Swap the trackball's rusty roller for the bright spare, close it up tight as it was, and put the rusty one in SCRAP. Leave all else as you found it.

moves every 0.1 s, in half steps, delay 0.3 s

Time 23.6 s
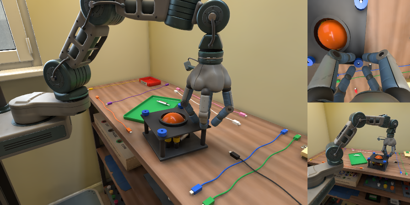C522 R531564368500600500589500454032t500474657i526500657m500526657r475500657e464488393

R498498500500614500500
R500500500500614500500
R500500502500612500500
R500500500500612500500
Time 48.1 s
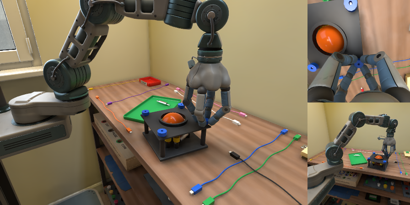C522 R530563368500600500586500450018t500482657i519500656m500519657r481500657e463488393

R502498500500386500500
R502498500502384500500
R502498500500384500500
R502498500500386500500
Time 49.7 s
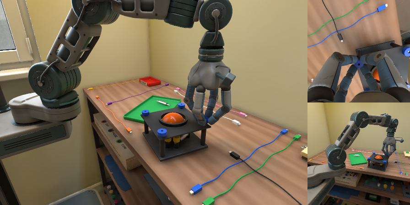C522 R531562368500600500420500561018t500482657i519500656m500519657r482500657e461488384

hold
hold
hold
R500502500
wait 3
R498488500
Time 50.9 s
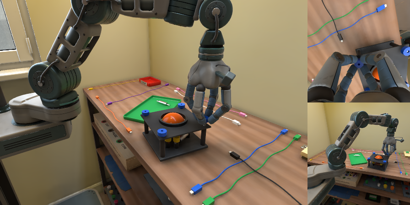C522 R531561368500600500421500562018t500482657i519500656m500519657r482500657e461488384

R479494473500576500500
R481496473500576500500i485500492m499482490r518500491
R481498473500576502500m499482490
R481500473500576502500m499482490
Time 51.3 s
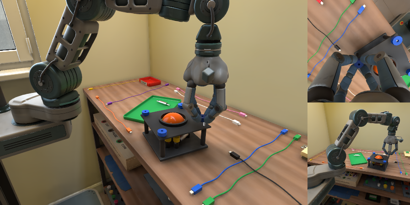C522 R527558363500600500453500589018t500482657i519500656m500519657r482500657e459486384

R479502473500576500500m499482491
R478502472498576500500m499482491
R479502473498576502500m499482491
R481506473500576500500m498482490
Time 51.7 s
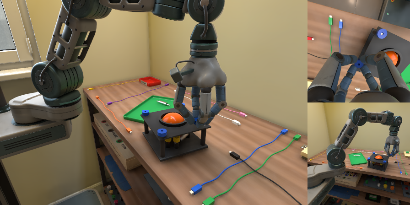C522 R523558358500600500508500600018t500482657i518500656m500519657r481500657e456484383

R480508471500576500500m498482490
R480510471500576500500m498482490
R481512473500576500500m498482491
R479518473500576500500m498482491
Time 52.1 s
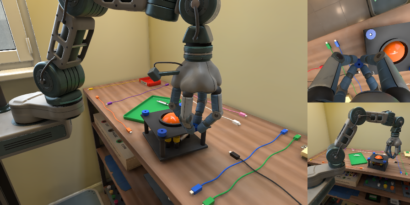C522 R519559352500600500560500580018t500482657i518500656m500519657r481500657e454483382

R478522472500576500500m498482491
R481528473500576500500m498482490
R481536475500574500500m498482490
R481554475500570500500m498482490
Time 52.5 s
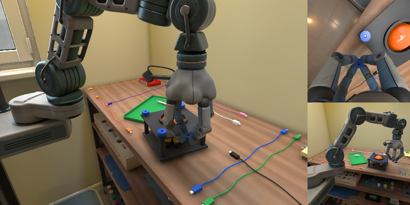C522 R514562346500600500593500536018t500482657i518500656m500519657r481500657e453483381

R484566479500560500500m498482491
R490564488500540500500i485500493m498482491
R495554495500520500500m498482491
R498540498m498482490
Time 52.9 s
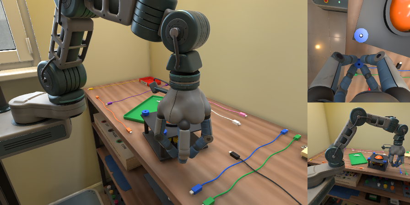C522 R510572340500600500599500484018t500482657i518500656m500519657r481500657e453484379

R500528500m498482490
R500514500m498482490
Ri485500492m498482490
Rm498482490
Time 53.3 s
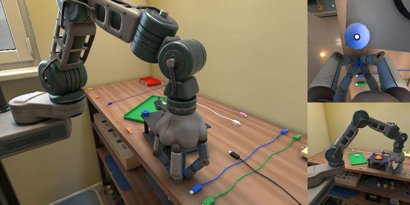C522 R509582339500600501596500471018t500482657i519500657m500519657r481500657e456487377

Rm498482490
Rt500509495i489500494m498486493r514500493
Rt500503499i496500498m499495498r505500498
Rt500499500i501500500m500501500r499500500
Rt500497500i503500500m500503500r497500500
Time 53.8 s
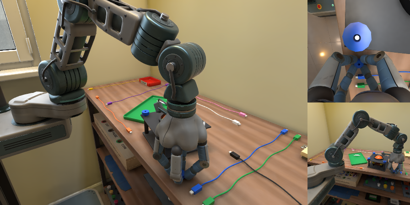C522 R509583339500600500596500471018t500482657i518500656m500519657r482500657e456487377

Rt500495500i505500500m500505500r495500500
Rt500489500i511500500m500510500r490500500
Rt500491500i508500501m500507500
Rt500495500i504500501
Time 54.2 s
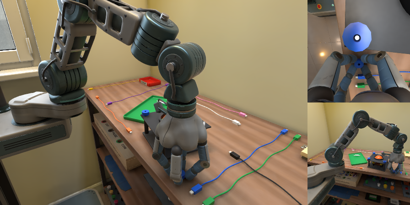C522 R509583339500600500596500471023t500480657i521500657m500522657r479500658e456487377

R500496500r498500500
R500488500
R500474500
R500452502500506500500
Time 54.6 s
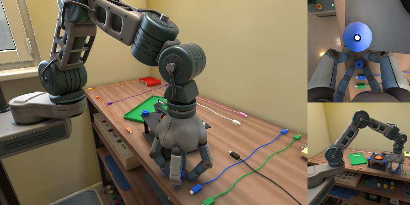C522 R509584339500600500596500471040t500471657i529500657m500529657r471500658e456487376

R498434502500514500500
R495426507500534500500
R492428512500556500500
R493444516500570502500
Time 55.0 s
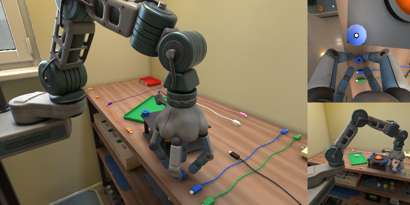C522 R509576339500600500595500468040t500471657i529500658m500530657r470500658e455486378

R493458516500574502500
R493472516500574500500
R490478514500574500500
R489482516500574500500
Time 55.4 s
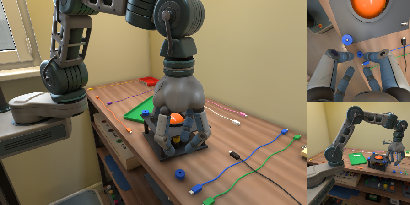C522 R508563342500600500574500433040t500471657i529500658m500530657r470500658e451482382

R491486516500574500500
R493488516500574500500
R493492516500574502500
R490494514500574502500
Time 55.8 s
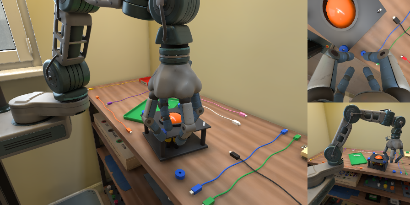C522 R506558345500600500528500404040t500471657i529500658m500530657r470500658e449480387

R491494516500574500500
R491496516500574500500
R491498516500576500500
R491500516500576500500
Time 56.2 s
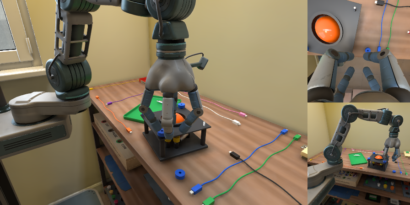C522 R504556348500600500474500403040t500471657i529500658m500530657r470500658e448479391

R491500516500574500500
R493502516500574500500
R493504516500574500500
R493504516500574500500
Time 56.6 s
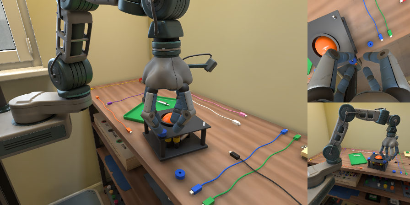C522 R502556352500600500428500431040t500471657i529500658m500530657r470500658e446478395

R490504514500570500500
R494506511500554500500
R495506507500536500500
R499504504500518500500
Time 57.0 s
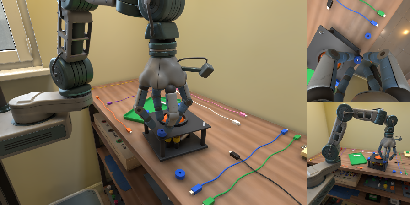C522 R501557355500600500402500478040t500471657i529500658m500530657r470500658e445478398

hold
hold
R500512500
R500524498
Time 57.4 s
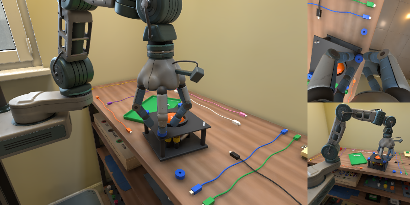C522 R500558356500600500400500502040t500471657i529500658m500530657r470500658e444478400

R500532498
R500528500
R498518502
hold
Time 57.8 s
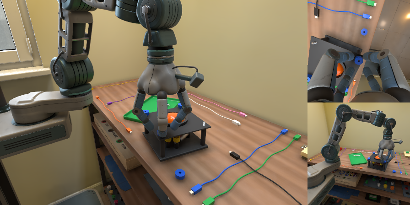C522 R500561356500600500400500501040t500471657i529500658m500530657r470500658e445478400

R500500500
hold
Rt500505500i495500500m500496500r505500500
hold
Rt500505500i494500500m500496500r505500500
Rt500505500i494500500m500496500r505500500
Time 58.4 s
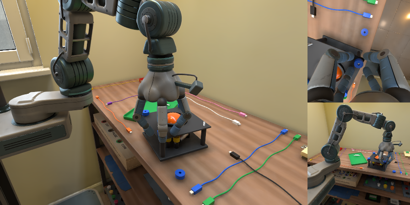C522 R500564356500600500400500501040t500471657i529500658m500530657r470500658e446479399

Rt500505500i494500500m500496500r505500500
Rt500505500i494500500m500496500r505500500
Rt500505500i494500500m500496500r505500500
Rt500501500i499500500m500496501r505500500
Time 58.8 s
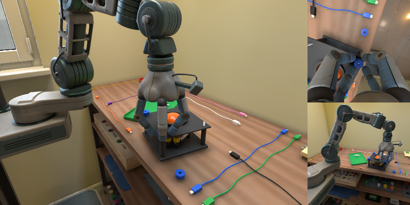C522 R500564356500600500400500501029t500477657i523500658m500525657r476500658e446479399

Ri500500499m500496500r501500499
Rt500504498i493500497m500497498r505500497
Rt500510495i483500492m500489494r514500493
Rt500514493i479500489m500484491r519500490
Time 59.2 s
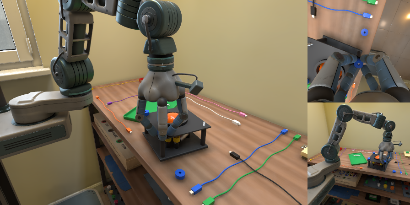C522 R500564356500600500400500501021t500481658i519500659m500521658r480500658e446479399

R500500500500494500500t500513494i480500490
R500498500500454500500m500484492r519500491
R500498500500412500500i480500490
R500498500500390500500t500513494i479500489m500483491r520500490
R498498500500386500500t500514493i476500487m500480489r522500488
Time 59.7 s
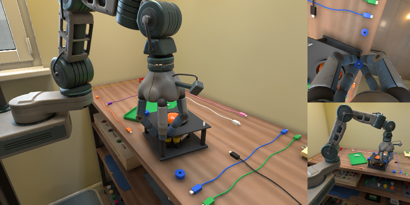C522 R500564356500600500400500500018t500482657i518500658m500519657r481500657e446479399

R498498500500384500500t500516492i474500485m500478488r524500486e493492487
R500500500500386500500r525500486
R500498498500386500500
R500498500500386500500
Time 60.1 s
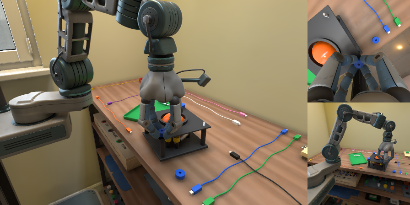C522 R500564356500600500425500434017t500482657i518500658m500519657r481500658e445478398

R500498498500386500500
R500498498500384500500
R500498498500384500500
R500498498500386500500
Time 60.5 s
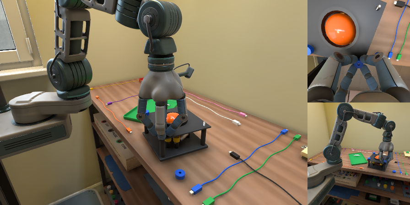C522 R500564356500600500499500400017t500483657i517500658m500519657r481500658e444477396

R500498498500386500500
R502498498500386500500
R502498498500386500500
R502498500500386500500
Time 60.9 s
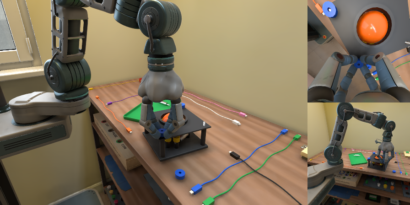C522 R500564356500600500574500433017t500483657i518500658m500519657r482500657e443476394

R502498500500386500500
R502498500500386500500
R502498500500384498500
R502498500500384498500
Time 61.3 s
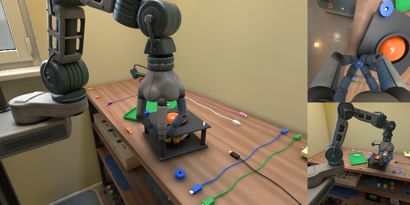C522 R500564356500600500600500510017t500483657i518500658m500519657r482500657e441475391

R502498500500386500500
R502500500500386500500
R502498500500386500500
R500498500500386500500
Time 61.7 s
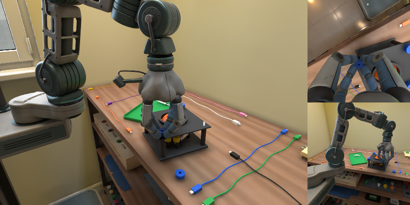C522 R500564356500600500559500581017t500483657i518500658m500519657r482500657e440475388

R500500500500384500500
R500498500502392500500
R500498500502432500500
R500500502500474500500
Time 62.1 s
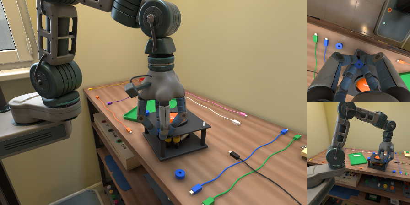C522 R500564356500600500481500598017t500483657i518500658m500519657r482500657e439475385

hold
hold
Rt500512494i480499490m500483491r519499490
R500498500500508500500t500504498i493500497m500494497r507500497
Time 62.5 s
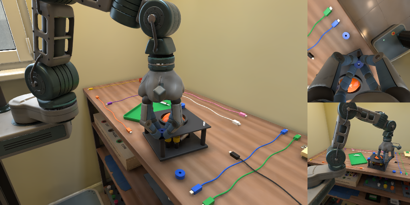C522 R500564356500600500434500575017t500483657i518500658m500519657r482500657e438475383

R500498500500548500500t500499500i501500500m500501500r499500500
R500500500500590500500t500497500i503500500m500503500r497500500
R500500500500610500500t500495500i505500500m500505500r495500500
R500500500500614500500t500493500i507500499m500507500r494500500
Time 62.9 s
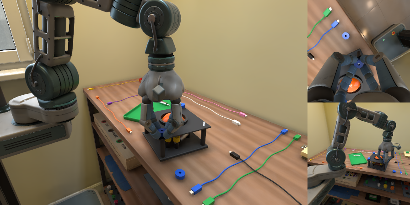C522 R500564356500600500439500579019t500482657i518500658m500520657r481500658e438475383

R500500500500614500500t500495500r496500500
R500500502500614500500t500498500i503500499m500501500
R500500500500614500500
R500500500500614500500i499500500
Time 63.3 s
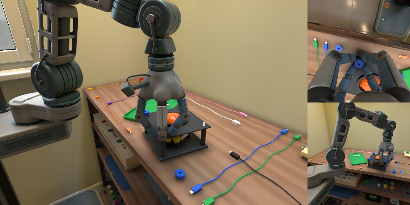C522 R500564356500600500503500600029t500477657i523500658m500524657r476500658e439475386

R500500500500614500500
R500500500500614500500
R500498500500614500500
R500500500500614502500
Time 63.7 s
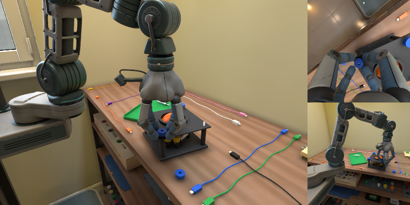C522 R500564356500600500582500557032t500474657i526500657m500526657r474500658e440475389

R500500500500614502500
R500500500500614500500
R500498500500614500500
R498500500500614500500
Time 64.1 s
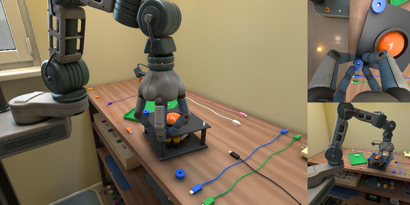C522 R500564356500600500597500477032t500474657i525500658m500526657r474500658e442475392

R500502500500614500500
R500500500500614500500
R500498500500614500500
R500500500500614500500
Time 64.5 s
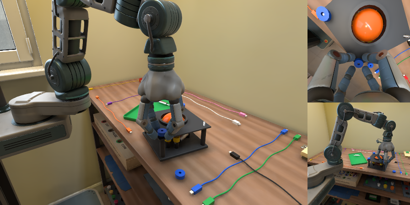C522 R500564356500600500548500412032t500474657i525500658m500526657r474500658e443476394

R500500500498614500500
R500500500500612500500
R500500502500612500500
R500500500500614500500
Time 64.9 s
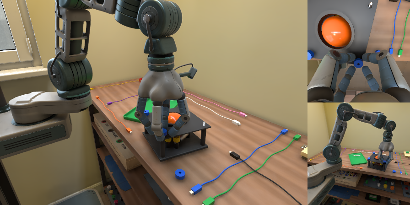C522 R500564356500600500467500405032t500474657i525500658m500526657r474500658e444477396

R500500500500614500500
R500500500500606500500
R500500500500568500500
R500500502500526500500
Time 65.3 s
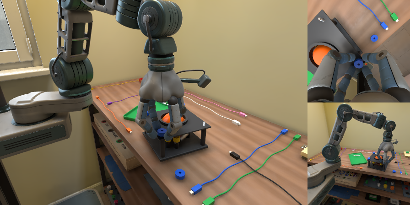C522 R500564356500600500408500460032t500474657i525500658m500526657r474500658e445478398

hold
hold
Rt500505500i495500500m500496501r506500500
hold
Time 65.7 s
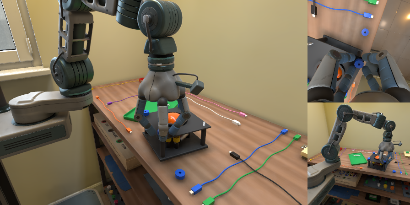C522 R500564356500600500400500500032t500474657i525500658m500526657r474500658e446479399

Rt500505500i495500500m500495500r506500500
R498500500500490500500t500505500i495500500m500494500r506500500
R500500500500452500500t500505500i499500500m500497500r501500500
R500500500500412500500t500503498i495500497m500495497r506500497
R500500500500390500500t500507496i488500494m500488494r513500493
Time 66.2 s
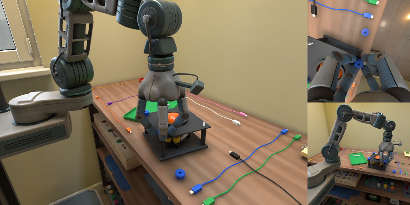C522 R500564356500600500400500500024t500479657i521500658m500522658r479500658e446479399

R500500498500386500500t500511493i481500490m500481490r519500489
R500498498500386500500m500481490r519500489
R500498498500386500500r519500490
R500498498500386498500t500510495
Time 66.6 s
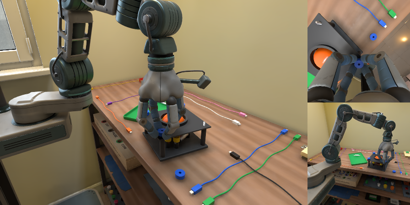C522 R500564356500600500414500449021t500481657i520500657m500521658r481500658e445478398

R500498498500386498500
R500498498500384500500
R502498498500384500500
R502498500500386500500
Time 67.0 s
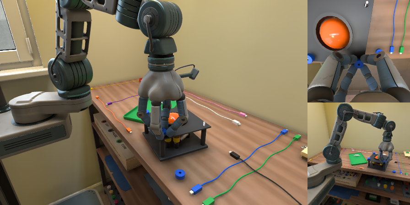C522 R500564356500600500481500402019t500482656i519500657m500520657r481500657e444477397

R502498500500386500500
R502498500500386500500
R502498500500386500500e490496481
R502498500500386500500
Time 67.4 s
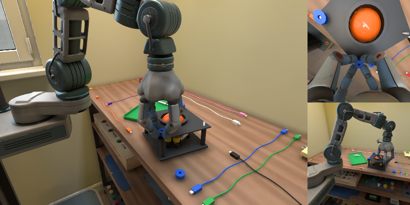C522 R500564356500600500560500420019t500482656i519500657m500519657r481500657e443476395

R502498500500384500500
R502498500500386500500
R502498500500386500500
R500498500500386500500
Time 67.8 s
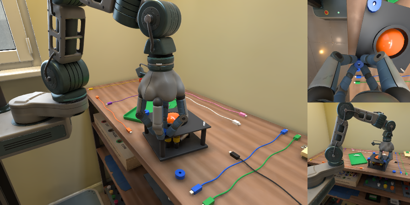C522 R500564356500600500600500490019t500482656i519500657m500519657r482500657e442475392

R500498500500386500500
R500498500500386500500
R500498500500384500500
R500498500500384500500
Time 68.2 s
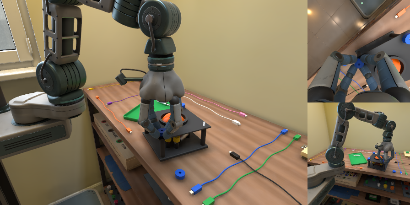C522 R500564356500600500574500567019t500482656i519500657m500520657r482500657e440475389

R500498500500386500500
R500498500500386500500
R500498500500394500500
R500498500502432500500
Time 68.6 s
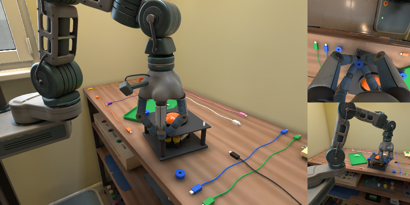C522 R500564356500600500499500600019t500482656i519500657m500520657r482500657e439475386

hold
R498498500500496500500
hold
hold
